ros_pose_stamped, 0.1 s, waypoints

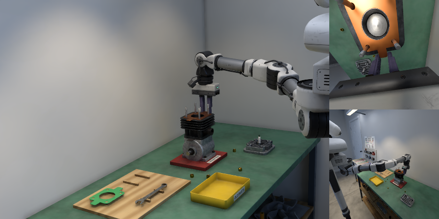R 806 -367 203, 0 0 -100, 100 -1 0, 20. Base. Camera -61 1241 680, 54 -80 -25, -84 -55 -6
pose: {position: {x: 0.8063, y: -0.3672, z: 0.2031}, orientation: {x: 0.711, y: 0.703, z: 0.000, w: 0.002}}
gripper: {position: 0.0199}
base: {forward: 0.0000, left: 0.0000, turn_left: 0.000}

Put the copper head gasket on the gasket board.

pose: {position: {x: 0.8062, y: -0.3675, z: 0.2262}, orientation: {x: 0.712, y: 0.702, z: 0.000, w: 0.001}}
gripper: {position: 0.0099}
base: {forward: 0.0000, left: -0.0004, turn_left: 0.000}
